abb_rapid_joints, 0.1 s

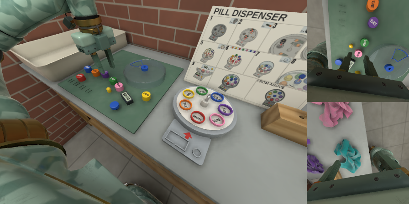R joints 44 140 -23 100 -80 110 -136, 359 -523 218, 0 0 -100, -100 -1 0, 110. L joints 146 78 -101 118 -123 136 -104, 445 380 114, 0 -1 -100, 100 -8 0, 36. Torso joints 126. Base. Head 32 50. Camera 238 41 329, 54 34 -77, 53 -85 0
T_ROB_R: MoveAbsJ [43.6,139.7,-22.8,99.9,-79.8,110.1,-136.3], vmax, fine, tool0;
T_ROB_R: g_MoveTo 110.0;
T_ROB_L: MoveAbsJ [145.7,78.5,-101.1,117.9,-123.0,136.1,-103.8], vmax, fine, tool0;
T_ROB_L: g_MoveTo 36.3;
Set_torso [126.1];
Set_base [0.0,0.0,0.0];
Set_head [31.9,50.1];

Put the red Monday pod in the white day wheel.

T_ROB_R: MoveAbsJ [43.6,139.7,-22.8,99.9,-79.8,110.0,-136.2], vmax, fine, tool0;
T_ROB_L: MoveAbsJ [148.3,86.2,-103.9,115.2,-133.1,142.9,-115.6], vmax, fine, tool0;
Set_base [0.1,0.1,0.0];
